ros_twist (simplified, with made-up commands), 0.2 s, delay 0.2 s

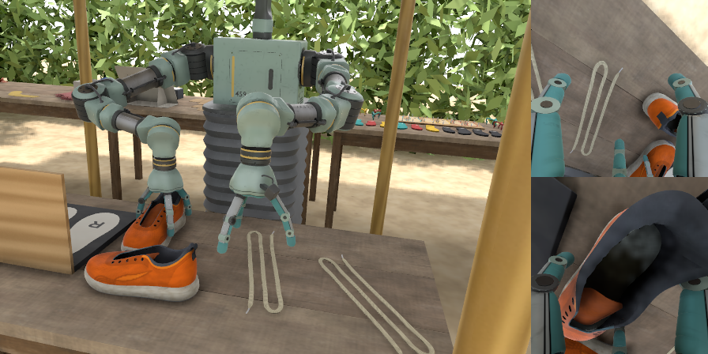R 420 -162 34, 0 0 -100, -4 100 0, 139, tips 0 -78 147, 67 39 147, -67 39 147. L 668 135 146, 10 0 -99, 90 -43 9, 142, tips 0 82 147, 71 -41 147, -71 -41 147. Base. Camera 1433 314 535, -93 -19 -32, -21 98 5

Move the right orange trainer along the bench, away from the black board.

right_twist: {linear: {x: 0.000, y: 0.000, z: 0.000}, angular: {x: 0.00, y: 0.00, z: 0.00}}
right_gripper: {position: 0.123}
right_thumb: {thumb_x: 0.000, thumb_y: 0.012, thumb_z: 0.000}
right_index: {index_x: -0.011, index_y: -0.007, index_z: 0.000}
right_middle: {middle_x: 0.011, middle_y: -0.007, middle_z: 0.000}
left_twist: {linear: {x: 0.000, y: 0.000, z: 0.000}, angular: {x: 0.00, y: 0.00, z: 0.00}}
left_gripper: {position: 0.142}
left_thumb: {thumb_x: 0.000, thumb_y: 0.000, thumb_z: 0.000}
left_index: {index_x: 0.000, index_y: 0.000, index_z: 0.000}
left_middle: {middle_x: 0.000, middle_y: 0.000, middle_z: 0.000}
cmd_vel: {linear: {x: 0.000, y: 0.000}, angular: {z: 0.00}}
